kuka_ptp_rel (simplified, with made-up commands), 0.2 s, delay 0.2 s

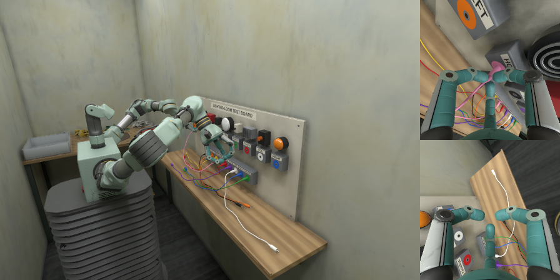R joints 157 56 -130 103 -138 132 42, 444 -476 284, 30 -51 -81, -41 70 -59, 22, tips 0 -19 133, 16 9 133, -16 10 132. L joints 124 33 -99 104 -131 92 46, 607 134 240, 72 -1 -70, 70 0 72, 11, tips 0 14 132, 11 -6 132, -11 -6 132. Torso joints 216. Base. Camera 4 -1182 640, 44 84 -31, 88 -48 -4

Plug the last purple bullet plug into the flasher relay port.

R: GRIP(21.7)
L: PTP_REL {A1 0.05, A2 0.06, A3 0.01, A4 0.20, A5 -0.02, A6 0.07, A7 0.09}
L: GRIP(22.0)
L: SET_index({index_x -1.6, index_y 1.4, index_z -0.3})
L: SET_middle({middle_x 1.2, middle_y 1.4, middle_z -0.3})
